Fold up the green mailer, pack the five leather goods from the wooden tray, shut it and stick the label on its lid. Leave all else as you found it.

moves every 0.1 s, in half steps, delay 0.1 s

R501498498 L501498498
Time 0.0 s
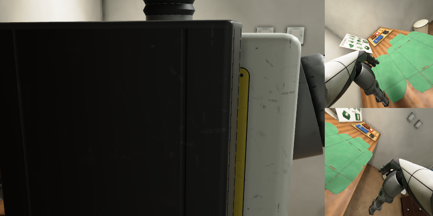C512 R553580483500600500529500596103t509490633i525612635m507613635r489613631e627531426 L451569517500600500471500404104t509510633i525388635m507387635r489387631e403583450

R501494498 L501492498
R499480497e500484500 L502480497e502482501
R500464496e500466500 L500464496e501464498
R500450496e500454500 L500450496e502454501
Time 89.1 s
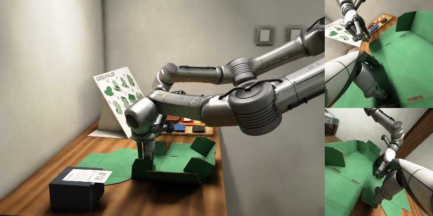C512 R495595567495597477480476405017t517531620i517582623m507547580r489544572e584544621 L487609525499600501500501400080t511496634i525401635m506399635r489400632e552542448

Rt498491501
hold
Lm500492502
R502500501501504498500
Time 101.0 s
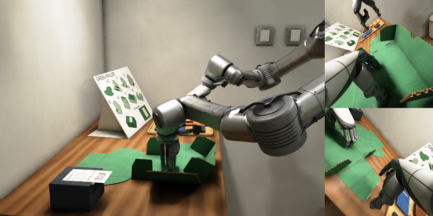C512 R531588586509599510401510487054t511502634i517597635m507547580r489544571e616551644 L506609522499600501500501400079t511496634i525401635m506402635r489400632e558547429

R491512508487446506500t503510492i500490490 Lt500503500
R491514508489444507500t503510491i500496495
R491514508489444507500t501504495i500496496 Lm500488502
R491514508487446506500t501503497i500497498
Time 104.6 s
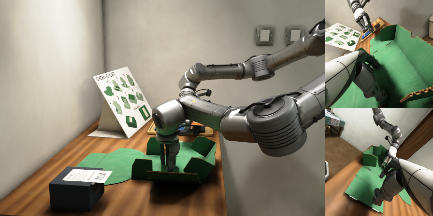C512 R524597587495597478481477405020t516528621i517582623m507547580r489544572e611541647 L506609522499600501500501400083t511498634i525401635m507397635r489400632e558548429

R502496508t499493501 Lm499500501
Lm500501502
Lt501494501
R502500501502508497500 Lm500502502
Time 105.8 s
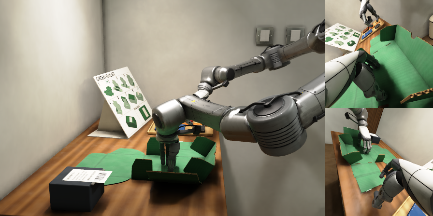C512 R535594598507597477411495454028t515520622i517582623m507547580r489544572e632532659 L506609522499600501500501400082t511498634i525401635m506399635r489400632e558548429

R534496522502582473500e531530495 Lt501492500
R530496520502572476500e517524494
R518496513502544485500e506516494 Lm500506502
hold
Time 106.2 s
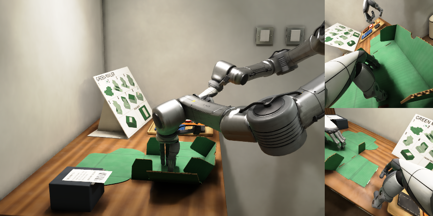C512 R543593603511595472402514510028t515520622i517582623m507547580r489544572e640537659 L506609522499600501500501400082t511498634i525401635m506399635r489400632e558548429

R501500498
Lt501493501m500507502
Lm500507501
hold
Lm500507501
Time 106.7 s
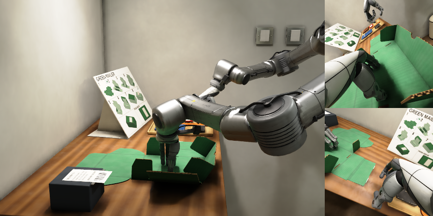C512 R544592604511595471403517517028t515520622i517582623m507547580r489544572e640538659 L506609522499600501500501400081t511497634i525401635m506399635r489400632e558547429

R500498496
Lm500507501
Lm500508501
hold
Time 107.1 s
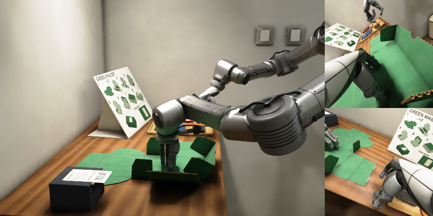C512 R544592603512595472403517516028t515520622i517582623m507547580r489544572e640538659 L506609522499600501500501400081t511497634i525401635m506400635r489400632e558547429

hold
Rt500503502i500505502m500500502
Rt503524505i500521505m499501519r500499509
Rt509553500i503546499m497536551r498510537 Lm500509501
Rt512567486i507559484m497594542r495556556
Rt512557475i511543481m499611504r493600530
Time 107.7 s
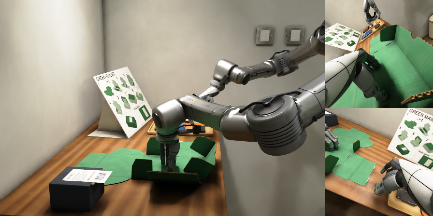C512 R544592603512595472403517516018t520558627i518619627m504566624r488547600e640538659 L506609522499600501500501400081t511497634i525401635m506400635r489400632e558547429

Rt507531481i509519487m501576476r494597492
Rt503514488i505509491m501520488r499545484
Rt501506494i502503497m501500500r500511491 Lm500510501
Rt500500498i502494506m500473517r501487509 Lt501492501
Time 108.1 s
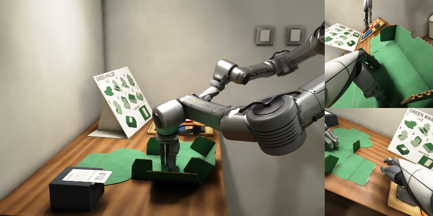C512 R544592603512595472403517516038t530601605i528652607m504659616r482648614e640538659 L506609522499600501500501400081t511497634i525401635m506400635r489400632e558547429

Rt499494500i502479518m500415512r503438516
Rt498485500i502473520m501391469r507398484
Rt498487499i502480513m501424439r507415441
Rt498489500i501489505m501473449r504462438 Lm500511501
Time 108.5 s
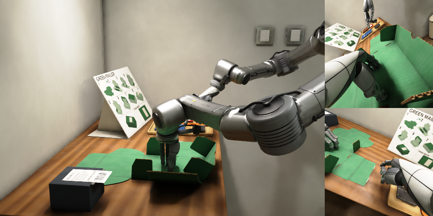C512 R544592603512595472403517516000t529594602i531629626m505552609r487557614e640538659 L506609522499600501500501400081t511497634i525401635m506400635r489400632e558547430

Ri500493503m500497480 Lt501492500
Rt500498498m500500495r500501491
Rt500498500m500500497r500501497
R500514496493502500500t500499501
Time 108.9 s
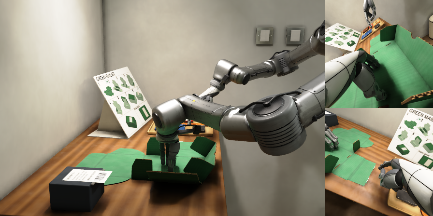C512 R544592603512595472403517516000t528586601i531619631m505543575r489540564e640538659 L506609522499600501500501400080t511497634i525401635m506400635r489400632e558547430

R500538493480504502500m500500497 Lm500511501
R501554491472504505500
R501556491471506506500 Lm500512501
R501554491474506506500m501500497 Lt501493501
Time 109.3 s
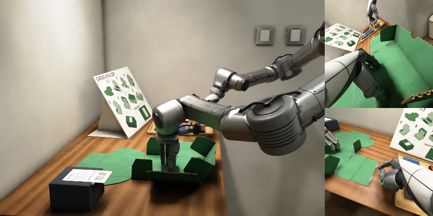C512 R543601602509590457403517516000t527586602i531619631m505543573r489541563e643542657 L506609522499600501500501400080t511497634i525401635m506400635r489400632e558547429

R502552489475506504500
R499540486479504504500
R497520482486502504500
R498506480492502502500m500500497
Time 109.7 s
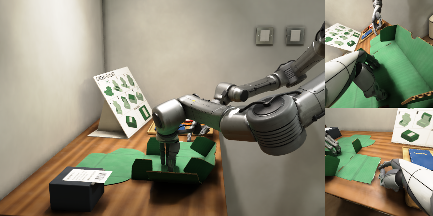C512 R543610599505582442403518516000t527586602i531619631m506544572r489541563e648549654 L506609522499600501500501400080t511497634i525401635m506400635r489400632e558547430

R498500480492502502500 Lt501494500
R498498480
R497494482497500501500i503499501
R498490483i503498501
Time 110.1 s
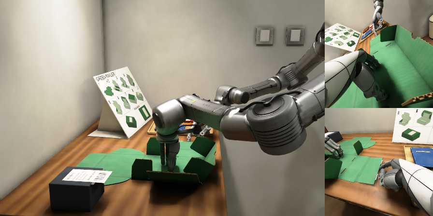C512 R543610596503579438403517517000t527586602i528620631m506544571r489541563e649552652 L506609523499600501500501400078t511497634i525401635m506404635r489400632e558547430

R498486487i504498501 Lm501507501
R499490490i504499500 Lm501506501
R500494496i503499500
Lm501506501
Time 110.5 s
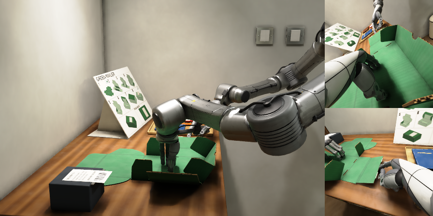C512 R542608594503579438403517517000t527586602i532618631m506544571r489541563e648552652 L506609522499600501500501400078t511496634i525401635m507404635r489400632e558547429

Lt501495501m501505501
Lt501496501
R500494496500500504500i500499500 Lm500504501
R499486490499500509500i499500500
R500478488496496514500 Lm500503501
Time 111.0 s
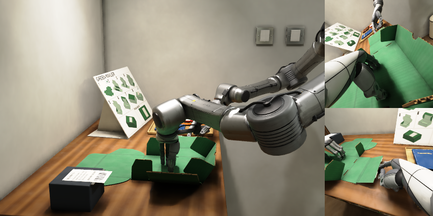C512 R542607594502578438403516517000t527586602i532618631m506544571r489541563e649552652 L506609522499600501500501400077t511496634i525401635m507404635r489400632e558547429

R500474493494490518500 Lt500497500m500502501
R498470487496488519500
R494470474498486515500 Lt500498500m500502501
R491464463503486511500 Lm500501501
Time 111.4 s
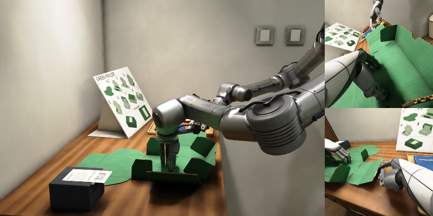C512 R542602592496577436401505511000t527586602i531618631m506544571r489541563e651551653 L506609522499600501500501400077t511496634i525401635m506403635r489400632e558547430

R488452456507488504500i501500500
R489446450511490502500 Lt500499501m501500502
R489448447514490499500 Lt500499500
R489456443514492499500 Lm501499502
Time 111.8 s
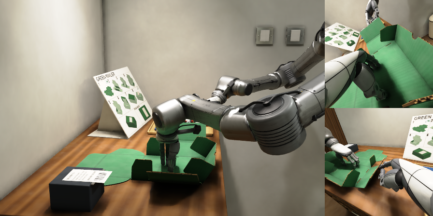C512 R540593583498579439400499503000t527586602i531619631m506544571r489541563e646551653 L506609522499600500500500400077t511496634i525401635m506403635r489400632e558547430

R488466440512496500500
R490474441512500500500 Lt500501500
R491482444510500499500 Lm500498502
R496490484509496501500
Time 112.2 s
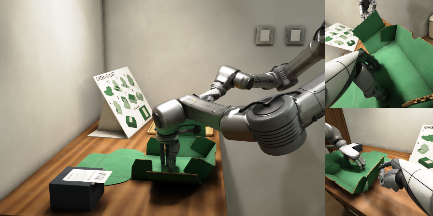C512 R538585572500585447400500500000t527586602i531619631m506544571r489541563e636554649 L506609522499600501500501400077t511495634i525401635m507403635r489400632e558547429

R507496541509492501500 Lm500497502
R512500583512488500500 Lt500502500
R513500598515484502500 Lm500497502
R510496598520476502500 Lm500496502
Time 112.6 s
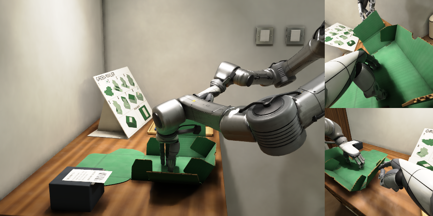C512 R539584578502589454400500495000t527586602i531618631m506544571r489541563e636547653 L506609522499600501500501400077t511495634i525401635m507403635r489400632e558547429

R506488594526470503500 Lt500503500
R499464578529464505500 Lm500495502
R495436557533464507500i499500500 Lm500494502
R495440532526472508500 Lt499504500
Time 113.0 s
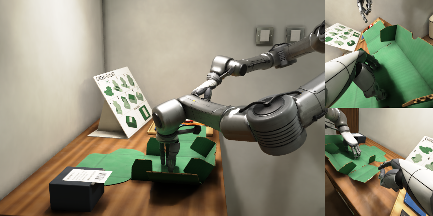C512 R540581599507596471404499474000t527586602i532618631m506544571r489541563e638527662 L506609522499600501500501400077t511496634i525401635m506403635r489400632e558547429

R498468511 Lm500493502
R500492500504498500500
Lm500493501
Lt499505499
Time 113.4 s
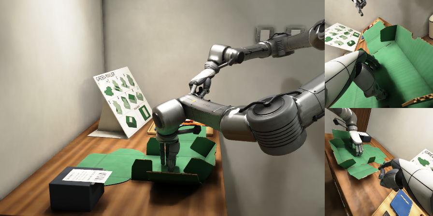C512 R540573604506598484408499462000t527586602i531618631m506544571r489541563e637518664 L506609522499600501500501400077t511495634i525401635m506403635r489400632e558547429

Lt499505499m500492501
Rt499497503m500499499 Lt499506499m500492501
Rt496483518i498498502m500496511r500498507 Lm500491501
Rt488447533i496496503m500513544r499500533 Lm500491502
Rt484420528i495494503m501550561r499526560
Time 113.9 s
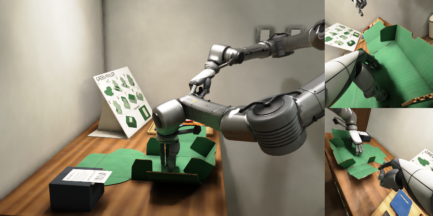C512 R539574604506599484407500462000t526581608i530618632m505542573r489540565e637518664 L506609522499600501500501400079t511497634i525401635m506402635r489400632e558547429

Rt487426511m501562547r499565557 Lm500491502
Rm501547518r500565531
R500500500t497481496m500525501r501543505 Lt500502500m500491502
Rm500514500r501518498 Lt500501500
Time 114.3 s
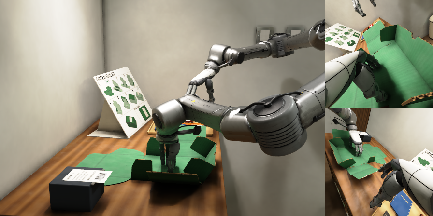C512 R539574604506599484407500462093t510497635i525613634m506599636r488595633e637518664 L506609522499600501500501400082t510499633i525401635m507402635r489400632e558547429

Rm500508500 Lm500490502
Rt500502500i499499500m500499500r500502499
R480502479502486501500t501505501i499493501m500493500r500496500 L504494498t499504500i500496501m500486501r500497500
R446504450505464503500t501508501i500490501m500490500r500492500 L504452498t499508499i500493500m500481500r500493500
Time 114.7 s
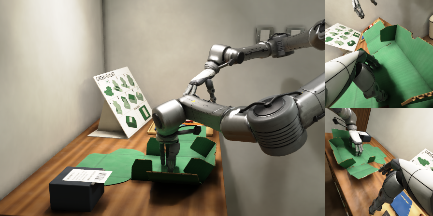C512 R539574604506599484407500462103t509491633i525612635m506611635r489612631e637518664 L506609522499600501500501400082t510499634i525401635m507402635r489400632e558547429

R425506429509450505500t501505500i500494500m500495500r500490500 L500414500t499508500i500493501m500487499r500490500
R422502423510446506500t501504500i500495500m500495500r500495500 L502396497498498499500t499507500i500491500m500497499r500490499
R425502422512444507500t501503500i500496500m500496500r500496500 L516414500500486500500m500503500
R426502425510446506500t500502500i500499500m501500500 L529442505500466500500
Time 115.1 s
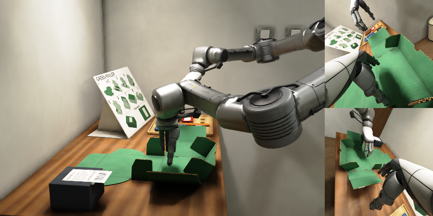C512 R525576592508599491425500434087t510498634i525602635m506602635r489602631e616524656 L506595522500600500500500400104t509510633i525390636m506383636r489389632e556541426

R426504425509446508500t500511501i500494501m500498500 L539474509500452500500m500502500r500499500
R423504426509446508500t500501500i500499500m500499500 L541492510500446500500
R425514427510450506500t500501500i500499500 L541500512501446498500
R428524429509458505500t500510500i500494500m500496500 L541500512500446500500
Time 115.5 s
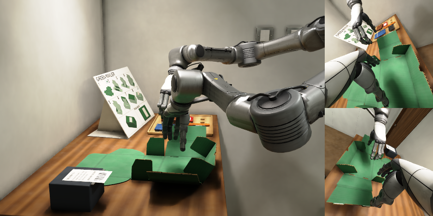C512 R508577576505600501458503409077t511505635i525597636m507600635r489600631e592527640 L513587523499600499532499405104t509511633i525390636m506387635r489386631e559544421

R437544436506470506500t500499500i500501500m500499500 L541500512500446500500
R449562445504486505500m500501500 L543500513500446500500
R467556465502496504500t499494499 L543502513499444502500
R487526486 L543502513499444502500
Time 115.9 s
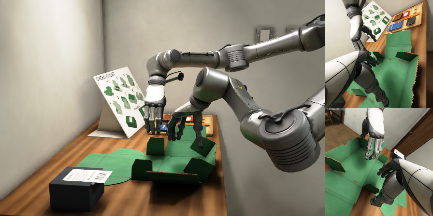C512 R494586562502600506480507402077t511505635i525598636m507598635r489600631e575529619 L521587526501600500567500426104t509511633i525390636m506387635r489386631e565555425

L543500513499446502500
L543500513499446502500
R503500502 L540514514497448501500e521538560
L537534512498454499500e525536556
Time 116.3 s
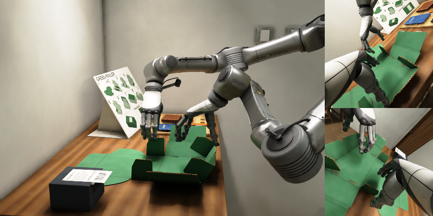C512 R492590560501600507480507402080t511503634i525599636m507599635r489600631e574531615 L529587529499600501591501459104t509511633i525390636m506387635r489386631e571566436

L526560508498468499500e531536534
L512582503497486501500e532530509
L505580499e525520493
L502560497
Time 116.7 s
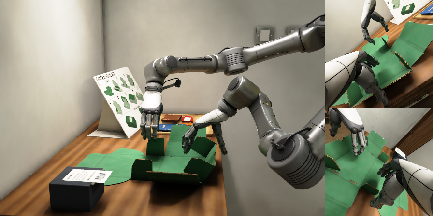C512 R492590560501600507480507402080t511503634i525599636m507599635r489600631e574531615 L534599531500600500598500483104t509511633i525390636m506387635r489386631e577573443

L502536497500500500500
hold
hold
hold
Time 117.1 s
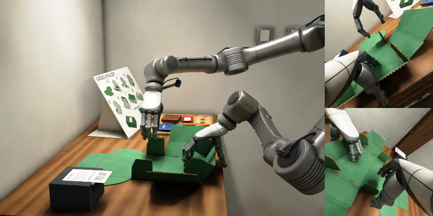C512 R492590560501600507480507402080t511503634i525599636m507599635r489600631e574531616 L534607531500600500598500483104t509511633i525390636m506387635r489386631e580576441

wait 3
R504496500 L501498498
hold
hold
R501504498
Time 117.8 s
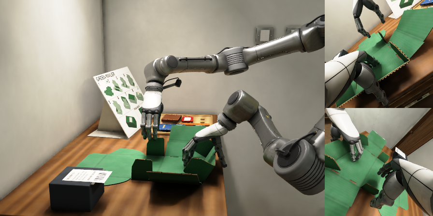C512 R492590560501600507480507402080t511503634i525599636m507599635r489600631e574531616 L534607530500600500598500483104t509511633i525390636m506387635r489386631e580576441

R501536498
R503568499e498526476
R503582499
R501578498
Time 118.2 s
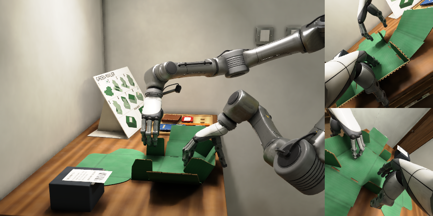C512 R492598560502600507480507402080t511503634i525599636m507599635r489600631e574534614 L534607530500600500598500483104t509511633i525390636m506387635r489386631e580576441

R504560498 L498502499
R503536499 L490506501
R504526500 L482504503
L474504506
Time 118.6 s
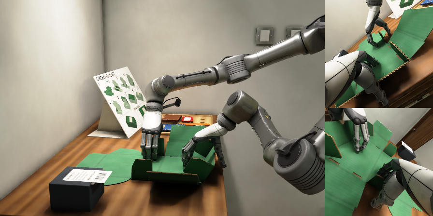C512 R492608560501600505480505402079t511503634i525598636m507598635r489600631e574539609 L534608531499600500598501483104t509511633i525390636m506387635r489386631e580575442

L469504505t500499501
Ri500502500 L468506503t500497501
Rm500502501 L468510503t501495501
L470512504t501495501
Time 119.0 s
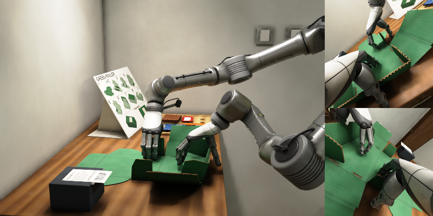C512 R492609560500600503480503402078t511503634i525598635m506598635r489600631e574540609 L528607532500600500598500482104t508513632i525390636m506387635r489386631e577573443

Ri500503500 L480512502t500497501
Rm500503501 L491510499
Rm500503502 L498514499
Ri500504500m500503502 L497518498
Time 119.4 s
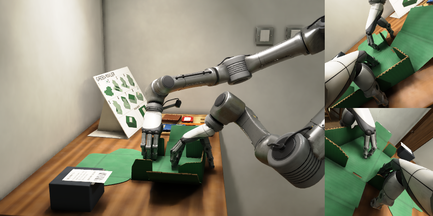C512 R492609560500600503480503402078t511503634i525598635m506598635r489600631e575540609 L524609532499600500598501483104t509511632i525390636m506387635r489386631e576573444

L497518498
Rm501504502 Lt501496501
hold
Lt501496501m501500501
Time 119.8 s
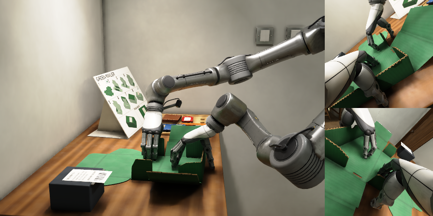C512 R492609560500600503480503402078t511503634i525598635m506598635r489600631e574540609 L525609533497600500598503483104t509511633i525390636m506387635r489386631e577573444

R503520499t500502500i500501500m500500501r500498500
R503510499t501505500i500496500m500495501r500495500
R503496502t501505500i500495500
R504478505504500498500t501505500i500495500m500495500r500495500
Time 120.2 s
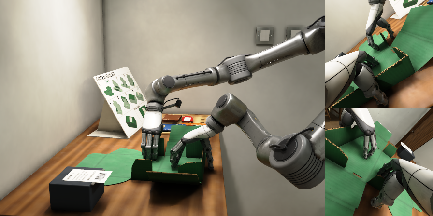C512 R492609560500600504480504402074t511506634i525596635m506597635r489597631e574540609 L524609533497600500598503483104t509509633i525390636m506388635r489386631e577574444

R506464506496500500500t501505500i500495500m500495500r499495500 Lt500497501
R505462503492498502500t501505500i500495500m500495500r499495500 Lt500497501
R505470503495500501500t501505500i500495500m500495500r500495500 Lm500499502
R503482499t501504500i500495500m500495500r500495500 Lt500497500
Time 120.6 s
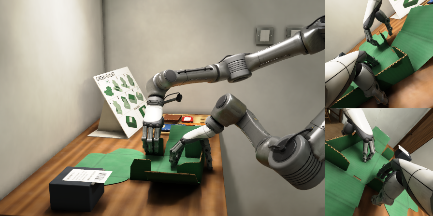C512 R493602561499600501480501402061t512512634i525589635m506590635r488591631e576538613 L524610532496600500598504483104t509508633i525390636m507387635r489386631e577574444

R503494499498500499500t501504500i500495500m500495500r500495500
Rt501504500i500495500m500495500r500495500 Lm500500501
R500500500t501504500i500495500m500495500r500495500 Lm500500501
Rt501503500i500495500m500495500r500495500
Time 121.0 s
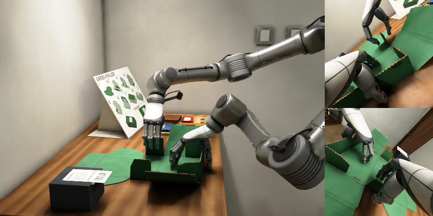C512 R493601561500600500480499402049t513517634i525583635m506583635r489584631e576538615 L524610533496600500598504483101t509505633i525390636m507387635r489386631e577574444

Rt501504500i500495500m500495500r500495500
Ri500495500m500495500r500495500
Rt501503501i500495500m500495500r500495500
Rt500503501i500495500m500495500r500495500
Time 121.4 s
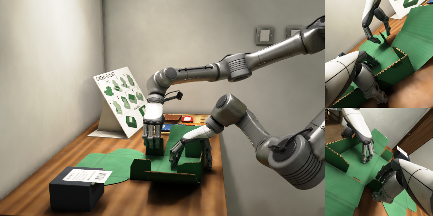C512 R493601561500600500480500402039t514522634i525576635m506577635r489578631e576538614 L524610533496600500598504483101t509505633i525390636m507387635r489386631e577574444

Rt501504500i500495500m500495500r500495500
Rt501506500i500495500m500495500r500495500
Rt501506500i500495500m500495500r500495500
Rt501505500i500495500m500495500r500495500
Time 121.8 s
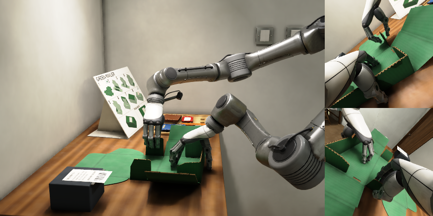C512 R493601561500600500480500402027t515527634i525570636m506570635r489571631e576538614 L524610533496600500598504483101t509505633i525390636m507387635r489386631e577574444

Rt501505500i500495500m500495500r500495500 Lm500500502
Rt501505500i500494500m500495500r500495500
Rt501505500i500494500m500495500r500495500
Rt501505500i500494500m500495500r500495500
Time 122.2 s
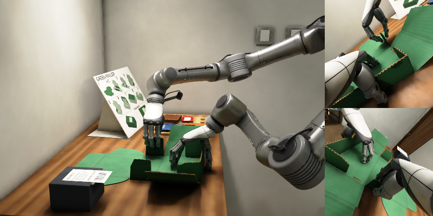C512 R493601561500600500480500402013t516533634i525563636m506564636r489565631e576538614 L524609533496600500598504483101t509505633i525390636m506387636r489386631e577574444

Rt501505500i500494500m500495500r500495500
Rt501505500i500494500m500494500r500495500
Rt501505500m500495500r500495500
Rt501505500i500498499 Lm500500501
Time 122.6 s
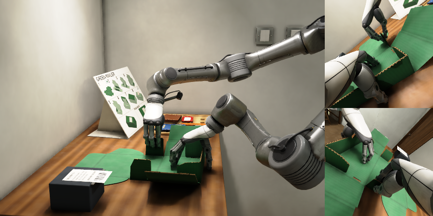C512 R493601561500600500480500402001t517539635i525556636m506557636r489558632e576538614 L524609533496600500598504483101t509505633i525390636m506387636r489386631e577574444

Rt501510496i498492497m500498498r500495500
R500502500t502521491i497488494m500495496r500495500
Rt504531486i496485493m500493496r500495498
Rt504531486r500495497
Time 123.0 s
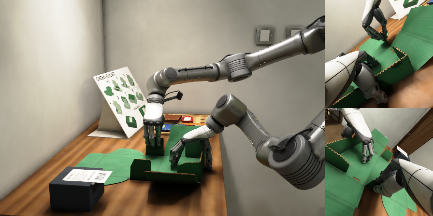C512 R493601561500600500480499402000t517539634i524552635m506554634r489554632e576538614 L524610533496600500598504483101t509505633i525390636m506387635r489386631e577574444

Rt503531486m499496498r500495497 Lt500501500
R497500501t503531486r500496498 Lm501501501
Rt503530487
Rt503530486
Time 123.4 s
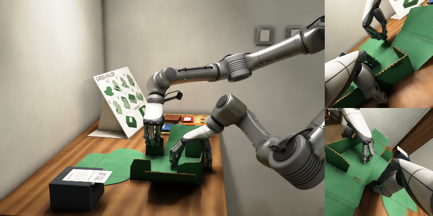C512 R493601561500600499480499402000t517539634i519552635m506554634r488554631e576538614 L524610533496600500598504483102t509506633i525390636m507386635r489386631e577574444

Rt503530486 Lm500502501
R503498499501500505500t502530487i502486494 Lt500499500
R510492499502502517500t502530487e524506535
R522490499502502529500t502531486e543512557 Le493494500
R533488496503500539500t502531486
